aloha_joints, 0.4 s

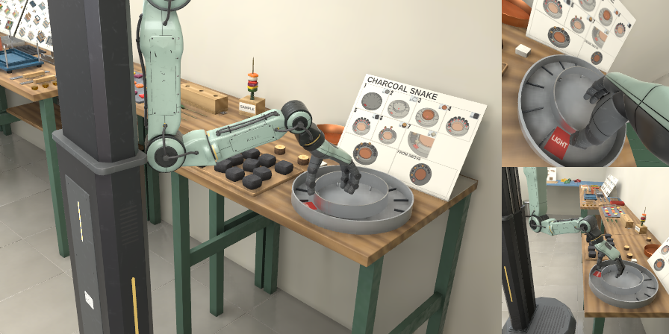R joints 29 -8 117 6 -72 -10, 477 -174 65, 0 0 -100, 95 -32 0, 85, tips 19 4 149, 27 108 150, 6 109 150, -16 108 146. Torso joints 765. Base. Camera -647 -1196 836, 57 70 -43, 78 -63 3
[0.507, -0.144, 2.041, 0.113, -1.261, -0.178, 0.74, 0.019, 0.004, 0.149, 0.027, 0.108, 0.150, 0.006, 0.109, 0.150, -0.016, 0.108, 0.146, 0.765, 0.000, 0.000, 0.000]

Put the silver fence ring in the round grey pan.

[0.504, -0.142, 1.959, 0.115, -1.180, -0.185, 0.74, 0.019, 0.004, 0.149, 0.027, 0.108, 0.150, 0.006, 0.109, 0.150, -0.016, 0.109, 0.146, 0.765, 0.000, 0.000, 0.000]
